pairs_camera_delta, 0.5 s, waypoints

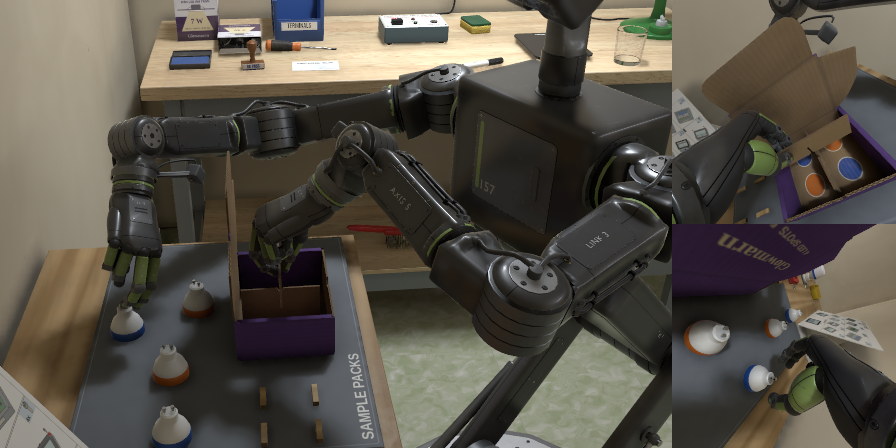R -307 96 1173, -37 89 27, 48 44 -76, 47, tips 15 15 125, 23 78 125, 6 78 125, -10 40 66, -21 40 59. L -80 57 1142, -7 82 57, 99 0 13, 0, tips 15 -42 124, 24 -54 125, 6 -54 125, -10 -43 56, -22 -42 51. Base. Camera 754, 0 -87 -50

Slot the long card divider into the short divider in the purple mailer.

R: position x=+0 y=+0 z=+0 grip=-13 thumb thumb_x=+0 thumb_y=+8 thumb_z=+0 index index_x=+0 index_y=-7 index_z=+0 middle middle_x=+0 middle_y=-7 middle_z=-1 ring ring_x=+0 ring_y=+0 ring_z=-1 little little_x=+0 little_y=+0 little_z=-1 | L: position x=+0 y=+7 z=+7 rotation rx=+0.0 ry=-0.4 rz=-0.3 thumb thumb_x=+2 thumb_y=-18 thumb_z=-7 index index_x=-2 index_y=+8 index_z=-3 middle middle_x=-1 middle_y=+8 middle_z=-4 ring ring_x=+0 ring_y=+0 ring_z=+0 little little_x=+0 little_y=+0 little_z=+0 | base forward=+0 left=+0 turn_left=+0.0
